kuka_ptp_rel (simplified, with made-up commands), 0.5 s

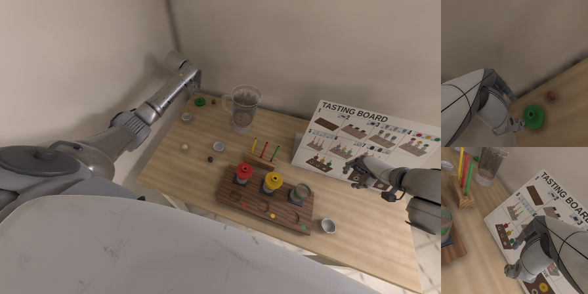R joints 39 84 -81 124 20 -27 60, 503 -332 133, 0 0 -100, 87 50 0, 21, tips 14 25 134, 17 76 136, 7 47 80, -11 43 71. L joints 35 32 -18 69 29 -62 19, 772 404 104, -1 -1 -100, -100 -7 1, 23, tips 14 -24 134, 16 -78 135, 7 -47 80, -11 -43 71. Torso joints 924. Base. Head 21 58. Camera 120 24 727, 49 19 -85, 35 -94 0

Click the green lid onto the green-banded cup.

R: PTP_REL {A1 0.05, A2 -0.03, A3 -0.02, A4 -0.01, A5 0.05, A6 -0.02, A7 -0.02}
R: GRIP(20.7)
L: PTP_REL {A1 1.02, A2 -0.92, A3 -0.65, A4 -4.54, A5 0.24, A6 3.21, A7 -1.17}
L: GRIP(22.9)
